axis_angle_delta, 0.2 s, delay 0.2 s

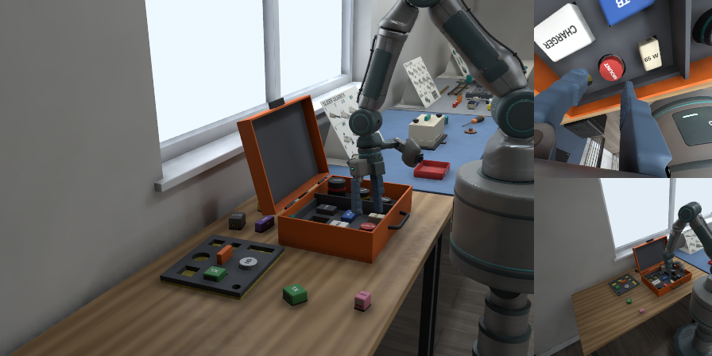R 339 181 101, -20 8 -98, -52 -85 4, 53. Base. Camera -278 1491 685, 58 -75 -32, -80 -60 -3

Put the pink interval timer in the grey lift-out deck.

position: -1.0 2.7 3.8; rotation: -0.23 0.01 -0.97 17.8; gripper: 4.8
base: 0.0 0.0 0.0
